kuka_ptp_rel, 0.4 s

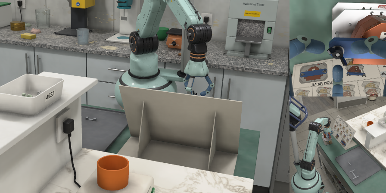R joints -42 25 90 -5 60 -5, 387 350 160, -1 1 -100, 66 75 0, 43, tips 0 -30 133, 26 15 132, -25 15 132. Torso joints 271. Base. Camera 1974 621 741, -90 -27 -35, -30 95 3

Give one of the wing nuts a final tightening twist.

PTP_REL {A1 -3.41, A2 5.55, A3 -13.39, A4 -0.03, A5 8.20, A6 -16.47}
GRIP(43.3)
